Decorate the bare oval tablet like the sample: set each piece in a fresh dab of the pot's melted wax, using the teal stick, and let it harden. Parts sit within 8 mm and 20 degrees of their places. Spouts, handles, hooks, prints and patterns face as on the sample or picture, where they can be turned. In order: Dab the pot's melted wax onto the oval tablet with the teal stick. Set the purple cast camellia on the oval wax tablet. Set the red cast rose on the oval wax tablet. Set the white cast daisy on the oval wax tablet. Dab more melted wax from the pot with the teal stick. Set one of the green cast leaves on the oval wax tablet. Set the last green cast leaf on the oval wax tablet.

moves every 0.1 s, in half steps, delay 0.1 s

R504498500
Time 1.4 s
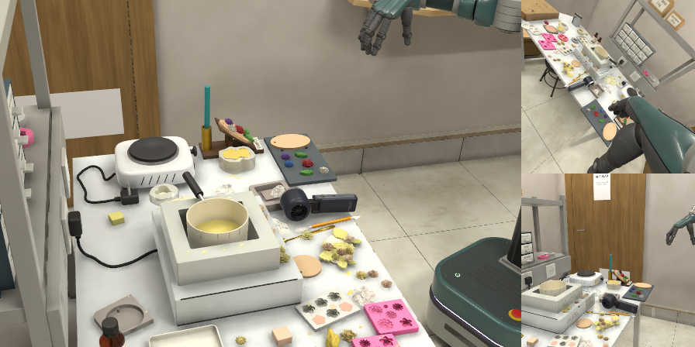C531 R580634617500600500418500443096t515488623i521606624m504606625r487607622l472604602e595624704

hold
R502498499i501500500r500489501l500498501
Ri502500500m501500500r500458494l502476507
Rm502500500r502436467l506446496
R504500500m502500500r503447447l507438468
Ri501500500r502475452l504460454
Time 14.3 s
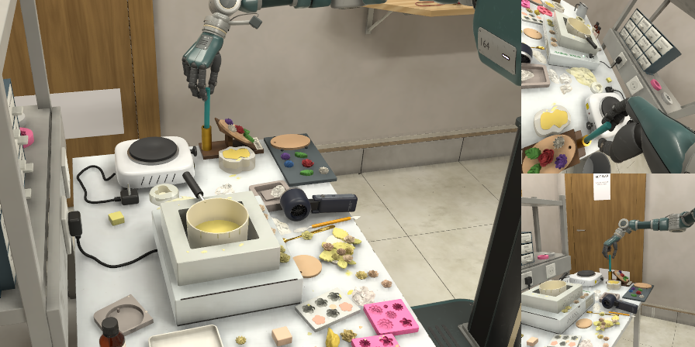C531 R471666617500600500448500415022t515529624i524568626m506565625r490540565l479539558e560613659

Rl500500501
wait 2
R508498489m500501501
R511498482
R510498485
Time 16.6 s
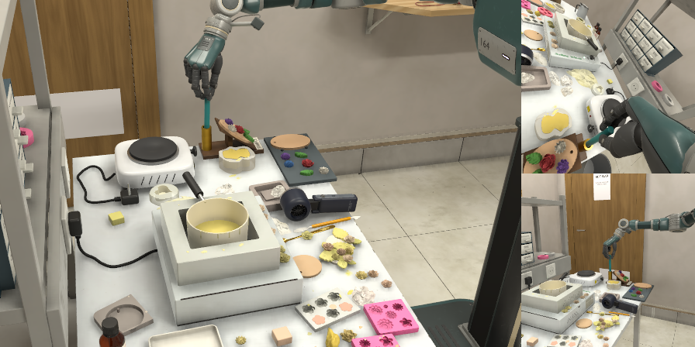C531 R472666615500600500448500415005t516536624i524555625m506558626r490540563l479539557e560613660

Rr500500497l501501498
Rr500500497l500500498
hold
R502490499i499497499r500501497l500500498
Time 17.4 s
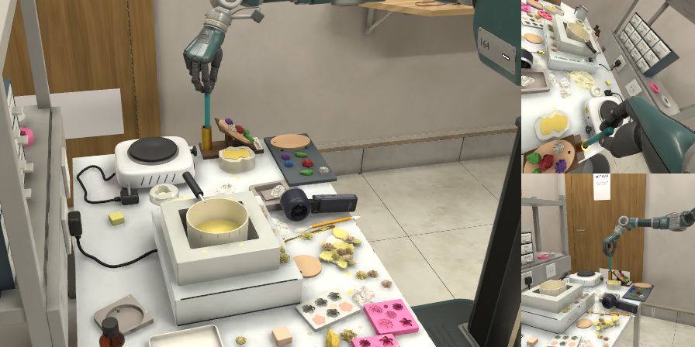C531 R472660615500600500448500415005t515536625i524554625m507558626r491541557l479540552e560611660

R503410496e492464502
R504410482r500502499l500501499
R508416457500504500500
R510434428500506500500
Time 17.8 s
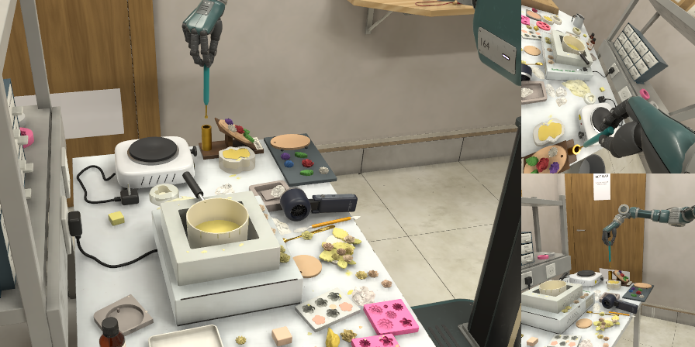C531 R472642613500600500448500415005t515536625i524554625m506558626r490542556l478541551e559604661

R510454405500508500500
R512470390500510500500
R512474387500510500500e469488462
R515474388500510500500
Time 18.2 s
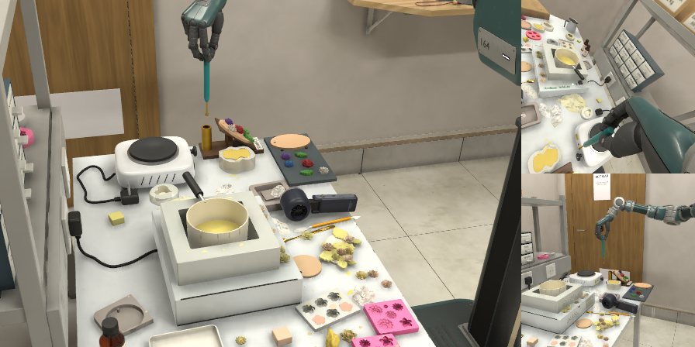C531 R474633593500600500442500418005t515536625i524554625m506558626r490543556l478542551e555602656

R515472388500510500500
R515476388500510500500
R513476389500510500500
R513478389500510500500
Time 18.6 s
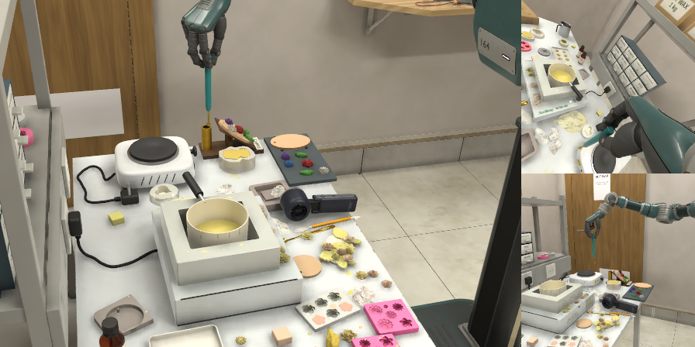C531 R476628570500600500436500423005t515536625i524554625m506558626r490543556l478542551e548600646

R512478387498508501500
R512482387498506501500e472486426
R513484389501506502500e473478419
R515484388501506502500
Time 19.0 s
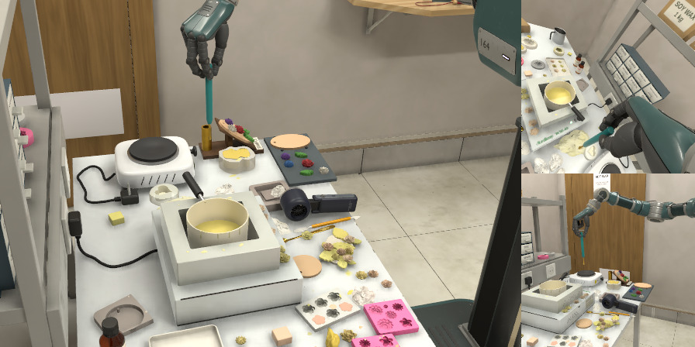C531 R477624547500600500432500426005t515536625i524554625m506558626r490543556l478542551e541597631

R514488386
R514492386500502500500
R512496387
R514498386
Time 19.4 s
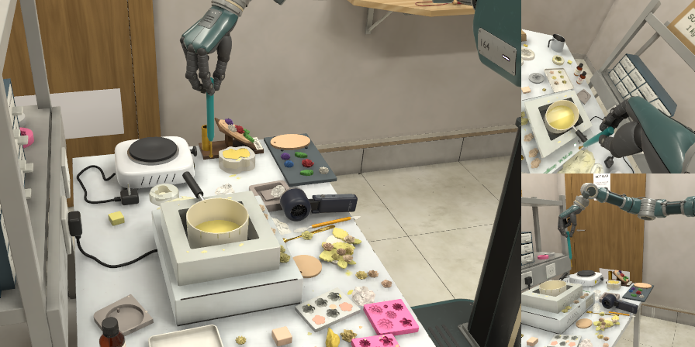C531 R479622523501600500430501428005t515536625i524554625m506558626r490543556l478542551e537594612

R514500386
R514514398e510492405
R511540418t500513496i499496499m500492497
R506566446t500514495i499495498m500491496
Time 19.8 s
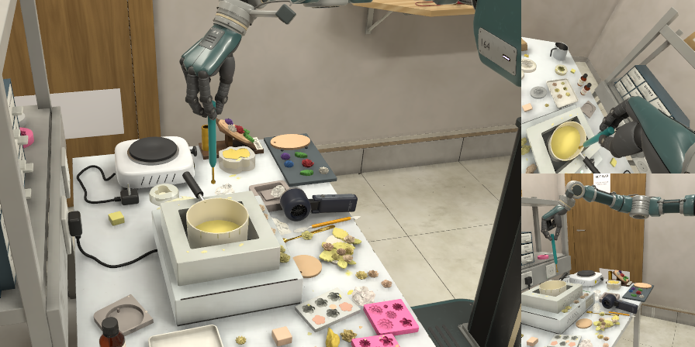C531 R481624501500600500430501428005t515536625i524554625m506558626r490543556l478542551e538592591

R504584475t500515495i499494498
R504588495t499510497i499496499m499492497
R504582503i499497499
R503566501
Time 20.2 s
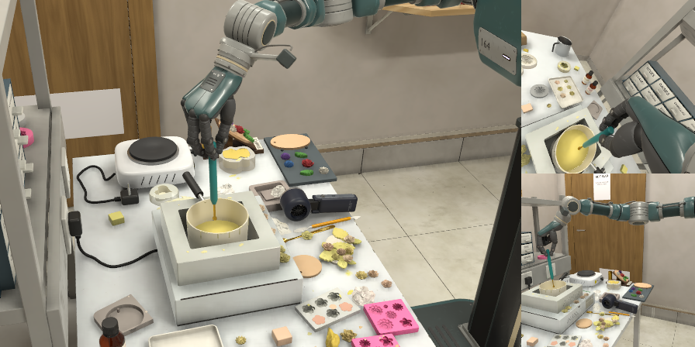C531 R482641496500600500430501428005t515536624i524554625m506558626r490543556l478542551e539599585

R502548499t500510497
R503528498
R504512500
hold
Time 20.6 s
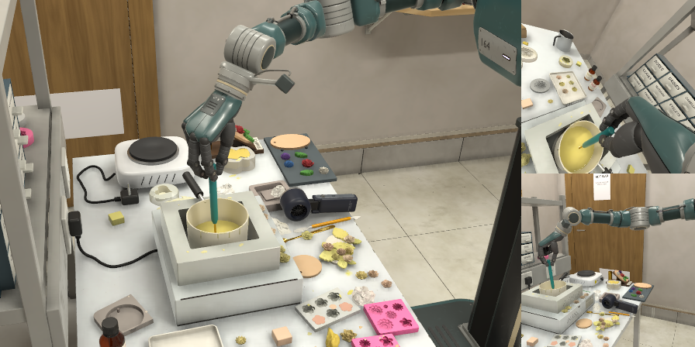C531 R481651496500600500430500428005t515536625i524554625m506557626r490543556l478542551e540605585

hold
hold
hold
hold
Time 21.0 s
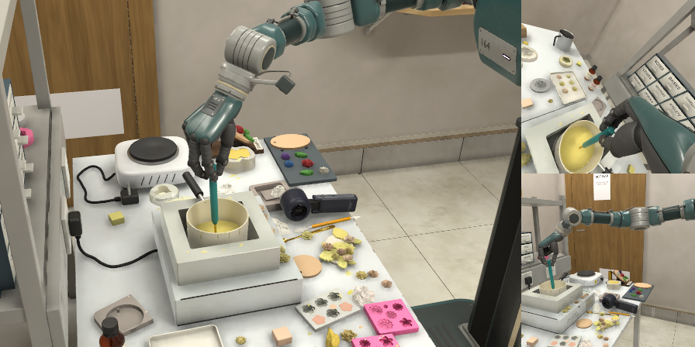C531 R482651496500600500430500428005t515536625i524554625m506557626r490543556l478542551e540606585

R503482498e498486497
R503464498e496476497
R503442501
R503426501
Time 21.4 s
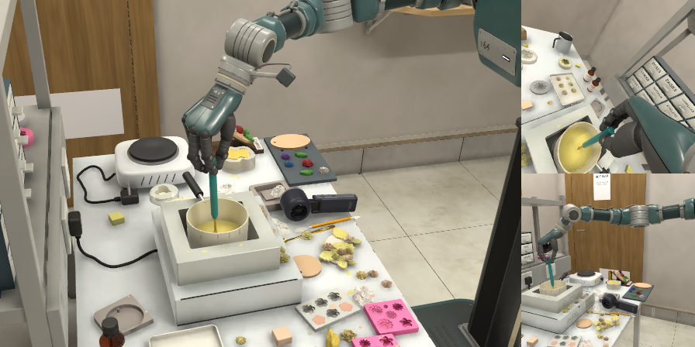C531 R482646496500600500430500428005t515536625i524554625m506557626r490543556l478542551e540603586

R504406503
R508398509
R515416542
R522444575e486478581
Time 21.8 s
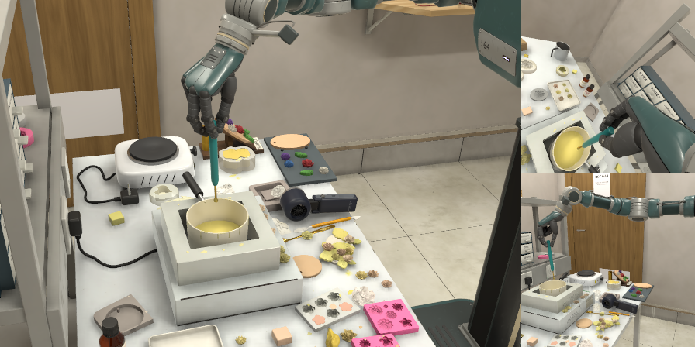C531 R482627498500600500430500428005t515536625i524554625m506557626r490543556l478542551e539595586

R526474603
R530490610t500513496i499496499m500491496
R532506610500502500500t500514495i499496498m500491495
R531508609t500515495i499495498
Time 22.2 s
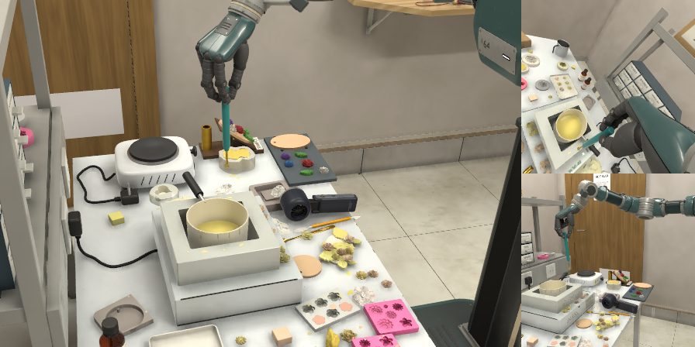C531 R487622519499600500430499429005t515536625i524554625m506557626r490543556l478542551e537593607

R533516608501504497500m500490495
R531518609501506497500t500514495e527516604
R531524609502508499500e535510607
R531524609502508499500
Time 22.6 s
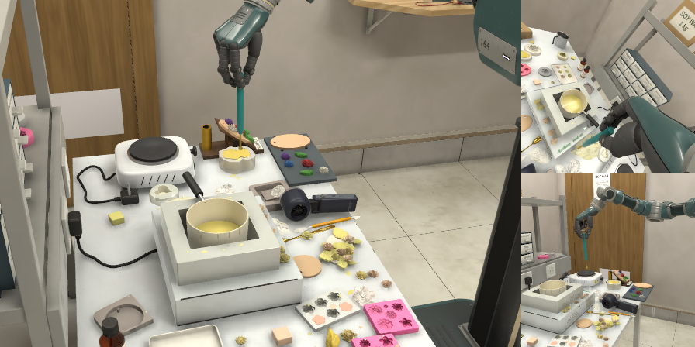C531 R494625542499600499427499431004t515536624i524554625m506557626r490543556l478542551e541597630

R532528606501508497500t500512496i499497499m499491496
R531528604499508498500t500513495m499490495
R531530604502508499500t500512496m499491496
R529528605502510499500t499510497i499498499m500492496
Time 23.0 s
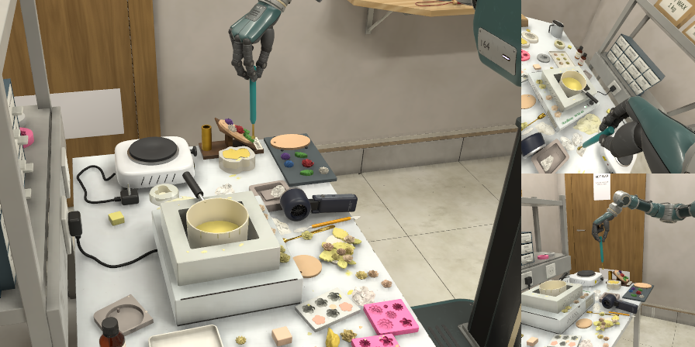C531 R500631564500600499423499436004t515536624i524554625m506557626r490543556l478542551e551599651

R529528605500510500500
R531528604500510500500
R531528604502510499500
R531528604502510499500
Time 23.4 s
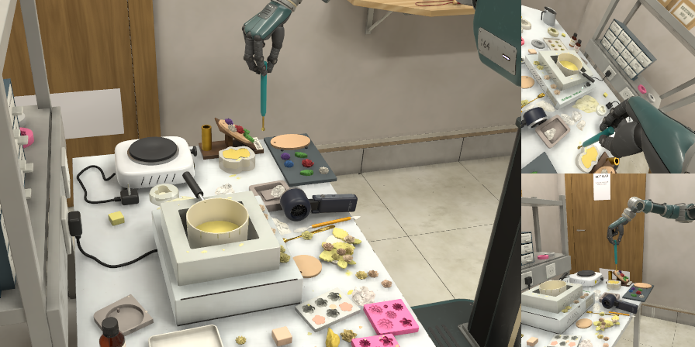C531 R506637586500600500419500441005t515536624i524555625m506558626r490543556l478542551e566600669

R529528605500510500500
R529528605500510500500
R531528604502508499500
R529532601502508499500
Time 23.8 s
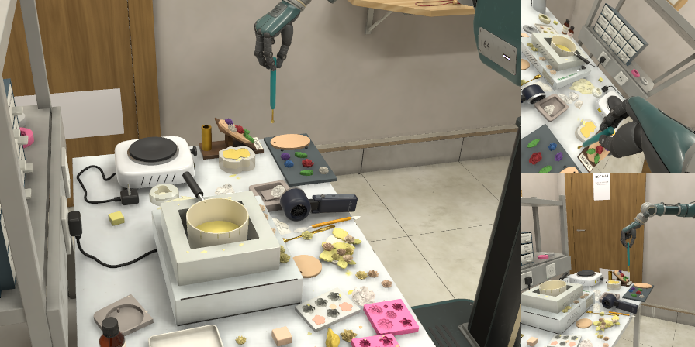C531 R512643609500600500415500447005t515536624i524555625m506558626r490543556l478542551e586595682

R526540586500508500500
R519552567500506500500
R513560539500504500500
R507560517
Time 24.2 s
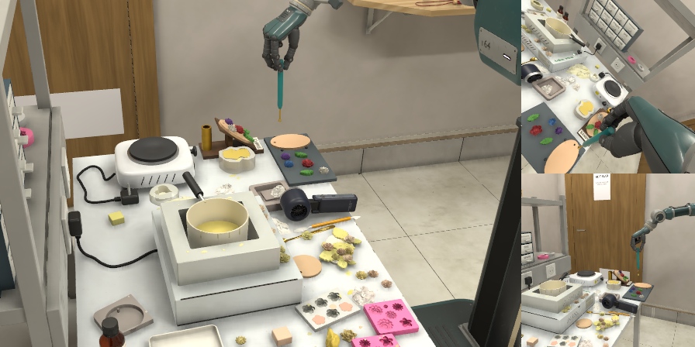C531 R517652626500600500413500451005t515536624i524555625m506558626r490543556l478542551e601588687

R504550503
R502536499
R503520496
hold
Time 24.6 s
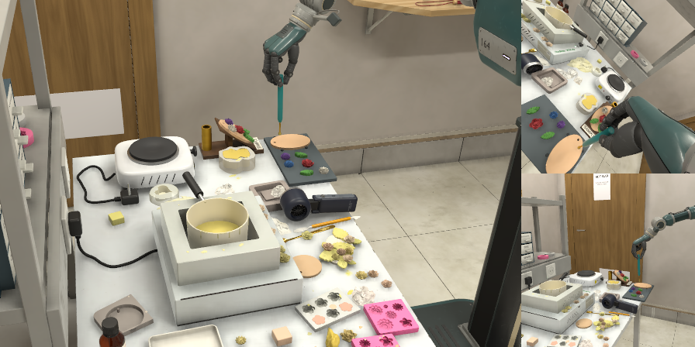C531 R517662627500600500412500452005t515536624i524555625m506558626r490543556l478542551e600589687

hold
hold
R504500503
R505502504
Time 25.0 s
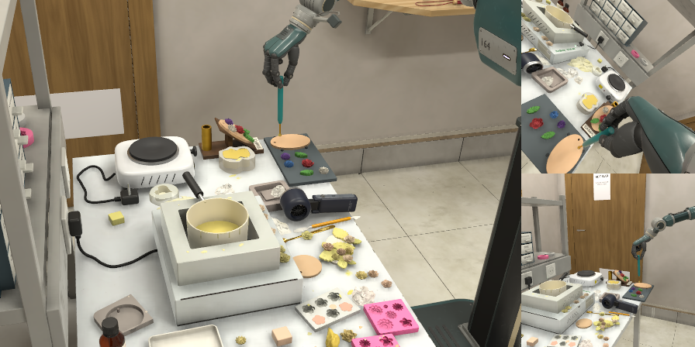C531 R517662627500600500412500452005t515536624i524555625m506558626r490543556l478542551e600589687

R505506504
R503508501
R502508499
R503506498
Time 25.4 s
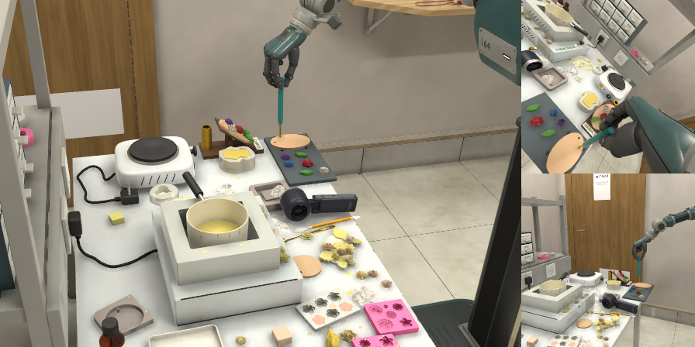C531 R518664628500600500412500452005t515536624i524555625m506558626r490543556l478542551e600589687

R503504498
hold
hold
hold
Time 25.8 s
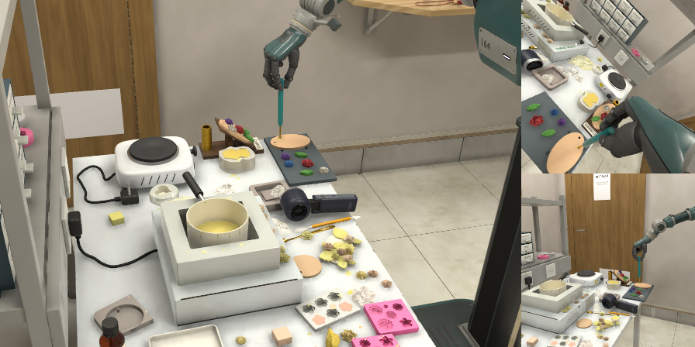C531 R518665628500600500412500452005t515536624i524554625m506557626r490543556l478542551e600589687

hold
hold
hold
R503492496
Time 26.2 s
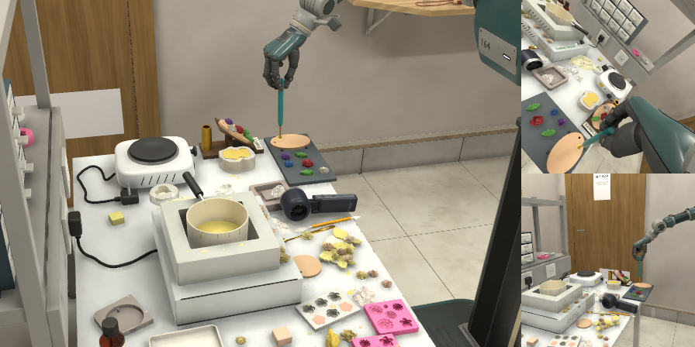C531 R518665628500600500412500452005t515536624i524554625m506557626r490543556l478542551e600589687

R503484498
R507480496
R513480495
R522486490
